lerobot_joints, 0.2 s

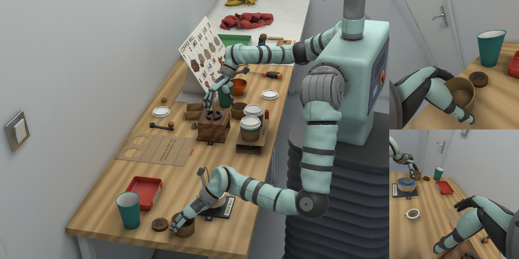R joints 47 30 -42 95 87 -77 33, 462 -7 205, -23 21 -95, 67 74 0, 81, tips 13 -11 103, 18 89 104, 4 89 105. L joints -12 31 -4 106 11 -76 129, 376 447 43, 48 -9 -87, -18 -98 0, 81, tips 13 10 103, 18 -89 104, 3 -89 105. Torso joints 357. Base. Camera -322 1490 1182, 44 -72 -54, -87 -48 -6
{"right_j1.pos": 47.2, "right_j2.pos": 30.1, "right_j3.pos": -42.2, "right_j4.pos": 94.5, "right_j5.pos": 87.2, "right_j6.pos": -77.2, "right_j7.pos": 33.5, "right_grip.pos": 100, "right_thumb_x.pos": 12.9, "right_thumb_y.pos": -10.6, "right_thumb_z.pos": 103.1, "right_index_x.pos": 18.0, "right_index_y.pos": 89.0, "right_index_z.pos": 103.9, "right_middle_x.pos": 3.7, "right_middle_y.pos": 89.3, "right_middle_z.pos": 105.3, "left_j1.pos": -11.6, "left_j2.pos": 31.1, "left_j3.pos": -3.7, "left_j4.pos": 106.2, "left_j5.pos": 10.7, "left_j6.pos": -76.3, "left_j7.pos": 128.7, "left_grip.pos": 100, "left_thumb_x.pos": 12.5, "left_thumb_y.pos": 10.3, "left_thumb_z.pos": 103.0, "left_index_x.pos": 17.6, "left_index_y.pos": -89.4, "left_index_z.pos": 104.0, "left_middle_x.pos": 3.3, "left_middle_y.pos": -89.5, "left_middle_z.pos": 105.4, "t1.pos": 356.9, "forward.pos": 0.0, "left.pos": 0.0, "turn_left.pos": 0.0}

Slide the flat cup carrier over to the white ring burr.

{"right_j1.pos": 47.2, "right_j2.pos": 30.1, "right_j3.pos": -42.2, "right_j4.pos": 94.5, "right_j5.pos": 87.2, "right_j6.pos": -77.2, "right_j7.pos": 33.5, "right_grip.pos": 100, "right_thumb_x.pos": 12.8, "right_thumb_y.pos": -11.3, "right_thumb_z.pos": 103.0, "right_index_x.pos": 17.9, "right_index_y.pos": 89.1, "right_index_z.pos": 103.9, "right_middle_x.pos": 3.8, "right_middle_y.pos": 89.5, "right_middle_z.pos": 105.3, "left_j1.pos": -11.7, "left_j2.pos": 32.1, "left_j3.pos": -2.6, "left_j4.pos": 109.7, "left_j5.pos": 14.0, "left_j6.pos": -79.9, "left_j7.pos": 128.1, "left_grip.pos": 100, "left_thumb_x.pos": 12.4, "left_thumb_y.pos": 10.4, "left_thumb_z.pos": 102.9, "left_index_x.pos": 17.5, "left_index_y.pos": -89.5, "left_index_z.pos": 103.9, "left_middle_x.pos": 3.4, "left_middle_y.pos": -89.7, "left_middle_z.pos": 105.4, "t1.pos": 356.9, "forward.pos": 0.0, "left.pos": 0.0, "turn_left.pos": 0.0}
